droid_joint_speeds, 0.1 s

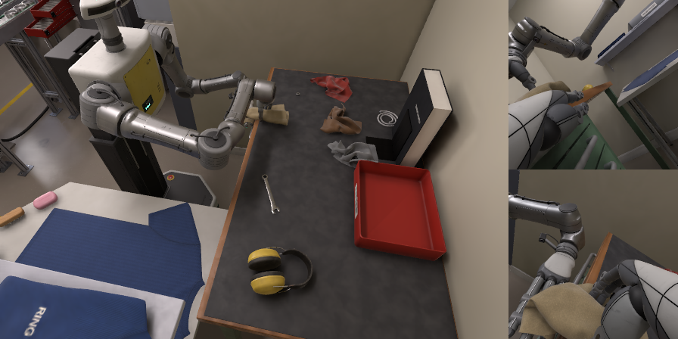R joints 77 23 -72 99 84 -54 1, 538 177 940, -9 0 -100, 2 100 0, 58, tips 12 14 134, 24 87 135, 7 88 135, -11 86 132. L joints -5 24 6 117 97 -78 -63, 447 194 810, 15 -62 -77, -18 74 -64, 38, tips 31 -105 101, 29 -152 108, 5 -165 110, -19 -157 105. Torso joints 717. Base. Camera 727 -835 1820, -14 61 -78, 98 21 -1

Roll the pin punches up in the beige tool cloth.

[-0.02, 0.03, -0.01, 0.10, -0.06, 0.00, 0.08, 0.59, 0.000, 0.000, 0.000, 0.000, 0.000, 0.000, 0.000, 0.000, 0.000, 0.000, 0.000, 0.000, 0.00, 0.00, 0.00, 0.00, 0.00, 0.00, 0.00, 0.63, 0.000, 0.000, 0.000, 0.000, 0.000, 0.000, 0.000, 0.000, 0.000, 0.000, 0.000, 0.000, 0.000, 0.000, 0.000, 0.00]
